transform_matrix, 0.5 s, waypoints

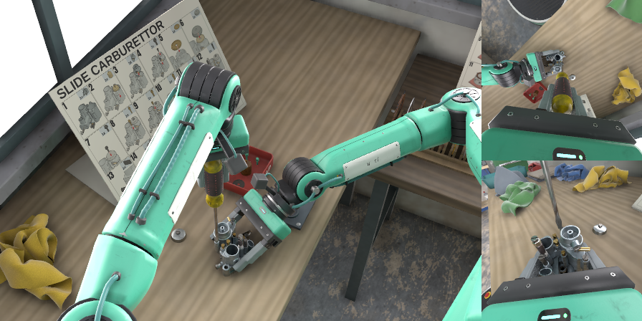R 560 -60 20, 28 84 -47, 95 -32 0, 75. L 575 -45 259, 5 -4 -100, 60 80 0, 31. Base. Camera 139 433 1053, 40 -51 -76, -79 -61 -1
right matrix: 0.150 0.949 0.278 0.560 0.443 -0.316 0.839 -0.060 0.884 -0.002 -0.467 0.020; gripper: 0.075
left matrix: -0.796 0.603 0.050 0.575 0.602 0.798 -0.035 -0.045 -0.061 0.002 -0.998 0.259; gripper: 0.031
base: 0.000 0.000 0.000

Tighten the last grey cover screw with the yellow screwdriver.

right matrix: 0.150 0.948 0.280 0.561 0.445 -0.317 0.838 -0.060 0.883 -0.001 -0.469 0.020; gripper: 0.065
left matrix: -0.967 -0.248 0.065 0.575 -0.247 0.969 0.018 -0.045 -0.067 0.001 -0.998 0.263; gripper: 0.000
